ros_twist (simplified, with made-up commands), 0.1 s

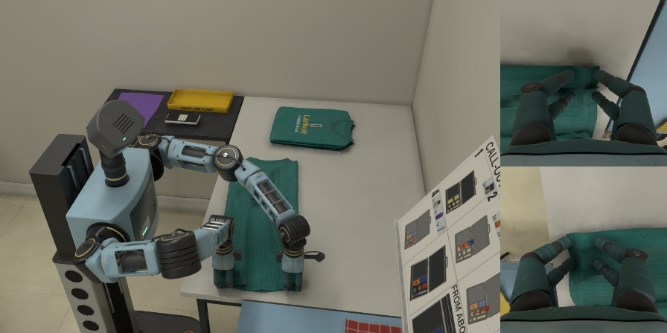R 353 -39 18, 0 -1 -100, -8 100 -1, 28, tips 19 -23 130, 19 21 130, -19 21 130, -19 -20 129. L 558 -25 20, -1 0 -100, 8 -100 0, 25, tips 19 22 130, 19 -20 129, -19 -21 129, -19 21 129. Base. Camera 618 -1069 1270, -13 78 -61, 99 15 -3

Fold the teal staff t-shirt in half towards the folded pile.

right_twist: {linear: {x: 0.000, y: 0.000, z: 0.000}, angular: {x: 0.00, y: 0.00, z: 0.00}}
right_gripper: {position: 0.005}
right_thumb: {thumb_x: 0.000, thumb_y: 0.009, thumb_z: -0.003}
right_index: {index_x: 0.000, index_y: 0.000, index_z: 0.000}
right_middle: {middle_x: 0.000, middle_y: 0.000, middle_z: 0.000}
right_ring: {ring_x: 0.000, ring_y: 0.000, ring_z: 0.000}
left_twist: {linear: {x: 0.004, y: 0.004, z: -0.005}, angular: {x: 0.00, y: 0.00, z: 0.00}}
left_gripper: {position: 0.002}
left_thumb: {thumb_x: 0.000, thumb_y: 0.000, thumb_z: 0.000}
left_index: {index_x: 0.000, index_y: -0.012, index_z: 0.011}
left_middle: {middle_x: 0.000, middle_y: -0.013, middle_z: 0.011}
left_ring: {ring_x: 0.000, ring_y: 0.013, ring_z: 0.010}
cmd_vel: {linear: {x: 0.000, y: 0.000}, angular: {z: 0.00}}
